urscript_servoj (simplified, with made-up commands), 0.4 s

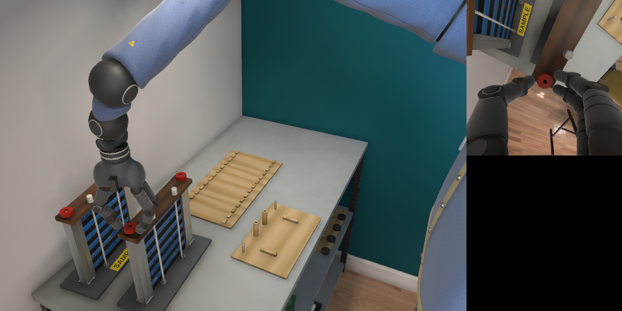R joints 112 2 -128 89 -53 22 -29, 791 107 284, 0 0 -100, -90 -44 0, 35, tips 0 -30 177, 15 28 178, -15 28 178. Torso joints 865. Base. Camera 218 637 907, 41 -75 -52, -88 -47 -2
servoj([1.9546, 0.0301, -2.2320, 1.5549, -0.9323, 0.3888, -0.5016])
rq_move(196)
set_thumb([0.000, -0.030, 0.177])
set_index([0.015, 0.028, 0.178])
set_middle([-0.015, 0.028, 0.178])
set_torso([0.865])
set_base([0.000, 0.000, 0.0000])

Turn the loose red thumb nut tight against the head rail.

servoj([2.0469, -0.0408, -2.3886, 1.5851, -0.7248, 0.4638, -1.2662])
set_middle([-0.015, 0.029, 0.178])
